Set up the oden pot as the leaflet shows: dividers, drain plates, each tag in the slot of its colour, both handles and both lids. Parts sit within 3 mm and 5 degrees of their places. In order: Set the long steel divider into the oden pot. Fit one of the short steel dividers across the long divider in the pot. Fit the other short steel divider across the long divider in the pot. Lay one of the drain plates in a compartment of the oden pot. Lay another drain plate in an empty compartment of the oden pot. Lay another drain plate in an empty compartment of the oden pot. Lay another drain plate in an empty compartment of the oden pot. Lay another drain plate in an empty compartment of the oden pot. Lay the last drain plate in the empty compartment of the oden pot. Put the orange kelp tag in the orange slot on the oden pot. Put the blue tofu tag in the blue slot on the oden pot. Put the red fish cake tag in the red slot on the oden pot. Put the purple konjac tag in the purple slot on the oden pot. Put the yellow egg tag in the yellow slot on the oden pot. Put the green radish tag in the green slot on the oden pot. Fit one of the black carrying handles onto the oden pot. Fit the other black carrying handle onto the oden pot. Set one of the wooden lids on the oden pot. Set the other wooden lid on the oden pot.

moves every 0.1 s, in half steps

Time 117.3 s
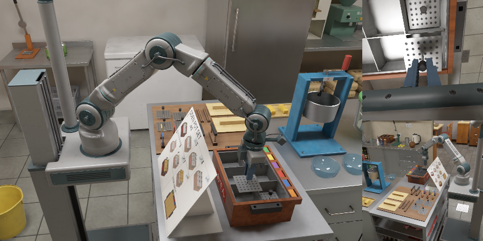C532 R558678444499600500512500401013e487575474

R498512484
hold
hold
R498500501
hold
R500500500500498500500
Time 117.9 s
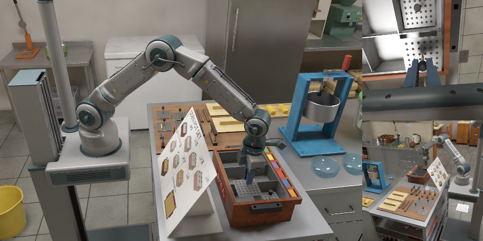C532 R558679442500600500512500401013e488576473

hold
hold
R501518502
R502536503
R501556504500498500500
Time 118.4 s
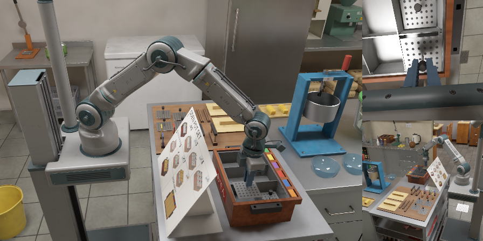C532 R558683443499600500512500401013e489578473

R501562502
R499562498
R500556500
R500542500
R498528501
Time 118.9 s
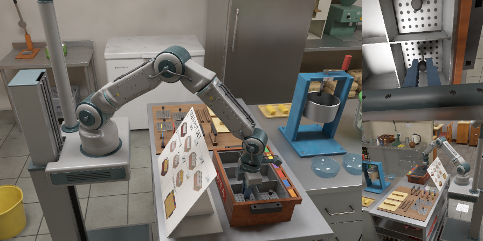C532 R558698443499600500513500401013e494585471

R500512500
hold
hold
R500500500
hold
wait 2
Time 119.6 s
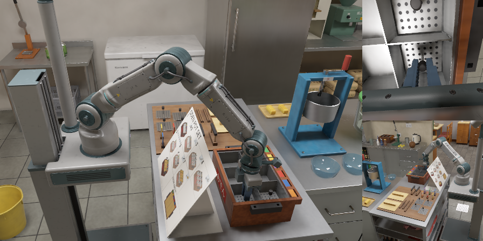C532 R558699443500600500513500401013e494585471

R500500500500500500529
hold
hold
hold
R500492500
R498476501
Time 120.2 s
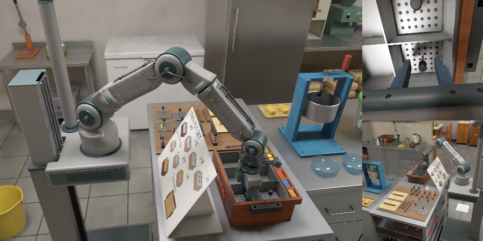C532 R558698443500600500513500401042e494585471

R500458507
R504444519
R508444539
R514454566
R522468590
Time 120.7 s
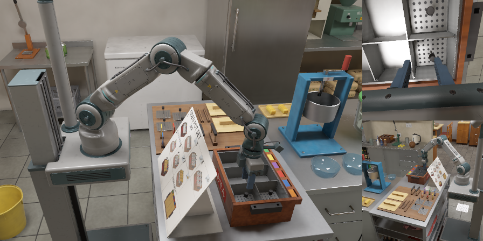C532 R559687448500600500513500401042e491578476

R526480606
R527490611
R522496614
R514500615
R504500614
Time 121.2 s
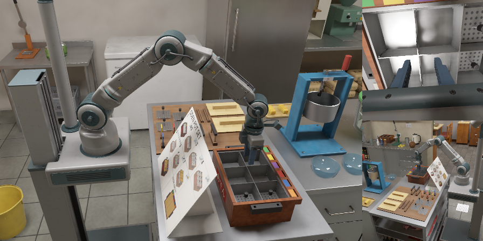C532 R566683479500600500513500401042e492577491

R492500613
R481500611
R468500611
R457500606
R448500603
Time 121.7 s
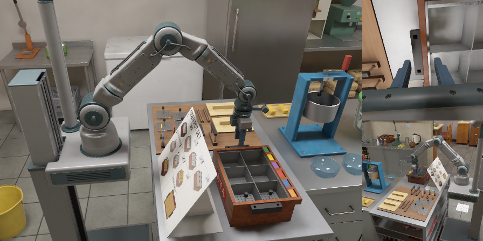C532 R560683508500600499513500401042e488573505

R440500599
R435500595
R431500593
R430500591
R427500591
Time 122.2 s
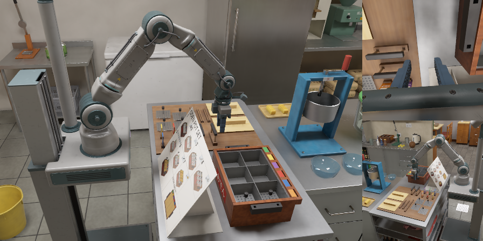C532 R544683533500600499513499401042e479567516

R427500591
R426500589501502502500
R428500589
R428500589
R427502591
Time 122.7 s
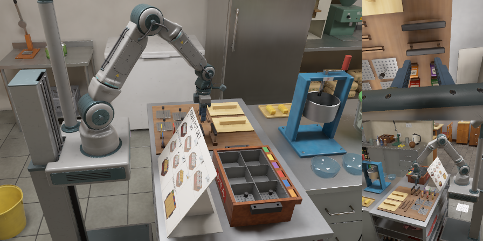C532 R527683554500600500512500401042e469563526

R427506591
R430510588502500499500
R432520584
R438528575
R451538559
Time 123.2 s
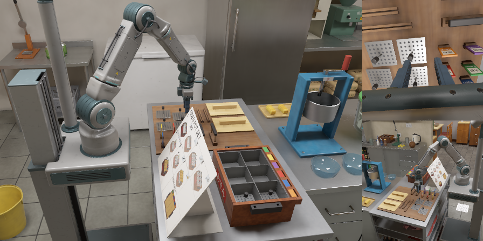C532 R509687577500600500512500401042e462565538

R469542539
R485538520
R495526506
R498512501
hold
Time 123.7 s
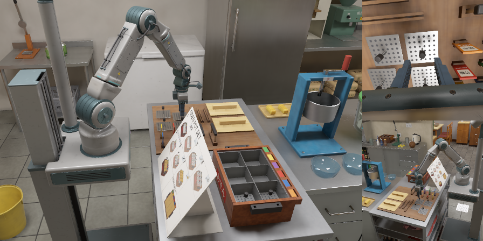C532 R503695585500600500512500401042e463569544

hold
R503514500
R506532501498500501500
R506544501
R504544499
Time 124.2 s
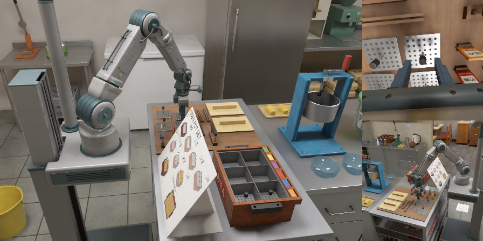C532 R504701585500600499512499401042e466572546

R502534499
R500522500
R500512500
hold
R500500500
hold
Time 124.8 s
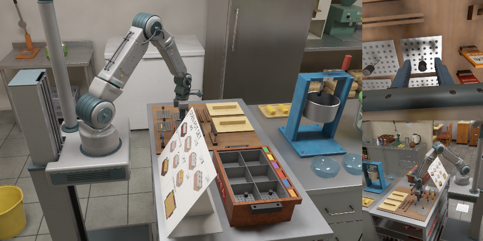C532 R504706585500600499512499401042e468575549

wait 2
R499500498500500500460
R499500498500500500460
R500500500500500500476
hold
R500496500
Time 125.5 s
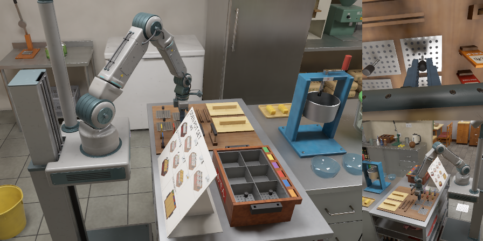C532 R504706585500600499512499401013e468575549

R502478499
R500456497
R506434491
R510420483
R518418473
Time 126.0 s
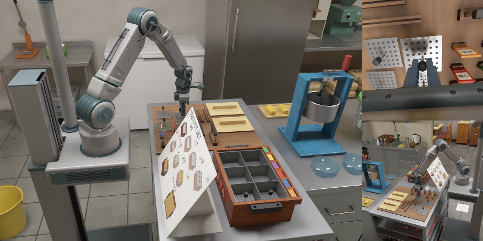C532 R504696584500600499512499401013e464568543

R522426462
R530438452
R537450445
R545460432
R551470423
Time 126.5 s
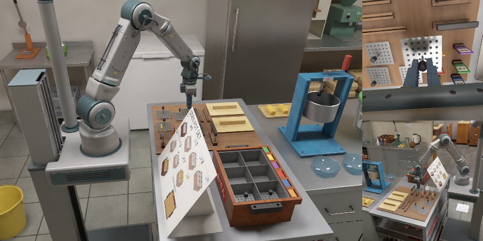C532 R513679570500600500512500401013e461561530

R557480414
R560488409
R561494406
R563498405
R563500405
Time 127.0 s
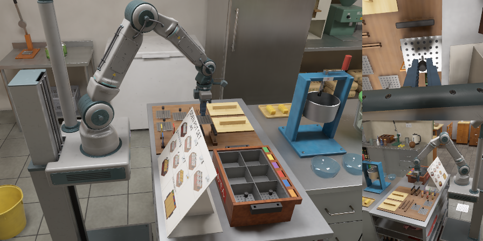C532 R528676547499600500512500401013e466560520

R561500406
R561500406
R561500406
R563500405
R563498405
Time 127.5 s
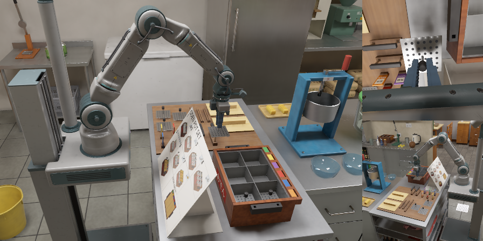C532 R542676524499600500512500401013e475563510

R561498406
R562498407499498498500
R561500406
R561500406
R561500406
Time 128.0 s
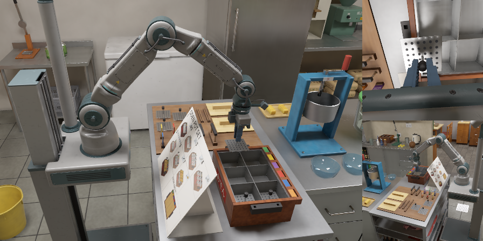C532 R560676497499600500513500401013e485570500

R562500407
R560502409
R557504414
R548506425
R539510441
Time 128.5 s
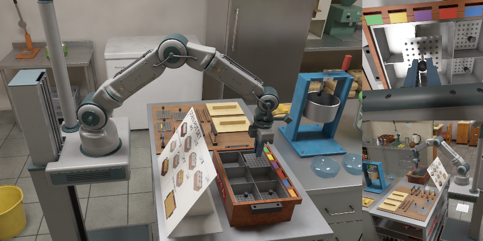C532 R574677474499600500513500401013e495581489

R525512463
R513514481
R505510494
hold
hold
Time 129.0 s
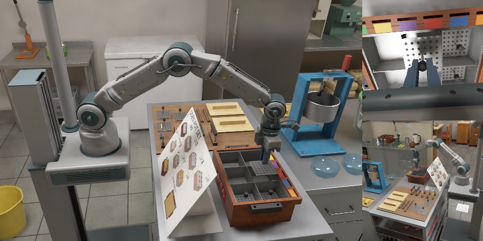C532 R578680469500600500513500401013e499586486

hold
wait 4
R497516500
R499536498
R500554500501502502500
R500560500
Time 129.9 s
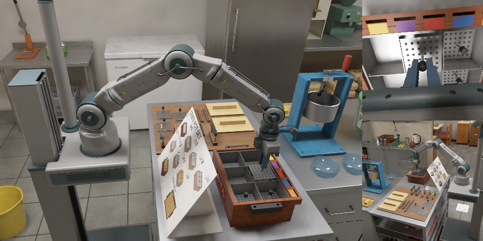C532 R578686469499600500513500401013e500588486

R500560500
R499554498
R500542500
R500528500
R500514500
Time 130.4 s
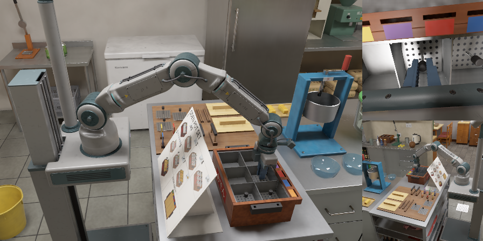C532 R578698469499600500512500401013e504594485

hold
hold
R500502500500500500529
hold
hold
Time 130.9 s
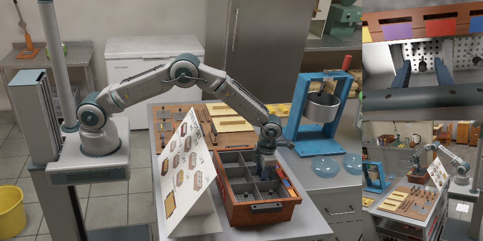C532 R578699469499600500512500401042e504595485

hold
R499486498
R499468498
R498450504
R494442516
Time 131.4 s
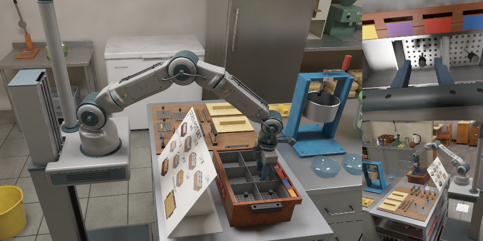C532 R577694469499600500512500401042e502592485

R488444538
R482454564
R473470587
R470482600
R465492603
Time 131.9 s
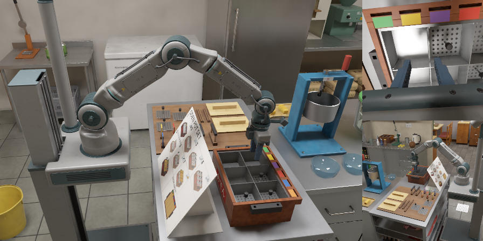C532 R572683486499600500512500401042e496581495

R460496604
R455500603
R450500599
R441500593
R434500588
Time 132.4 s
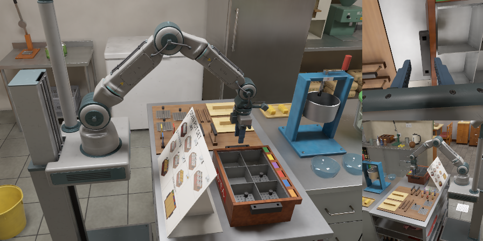C532 R560683512499600500512500401042e488573507

R428500585e458468544
R425500582e454470542
R420500578e452470536
R419500572
R416498571
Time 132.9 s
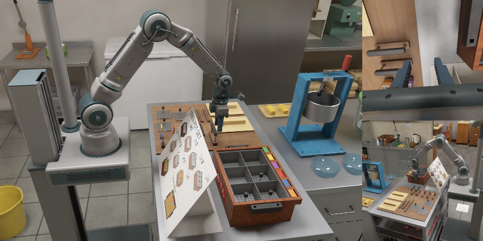C532 R541683533500600500512500401042e477566517

R415500570502500499500
R412500569
R411500568
R413500568
R413500568
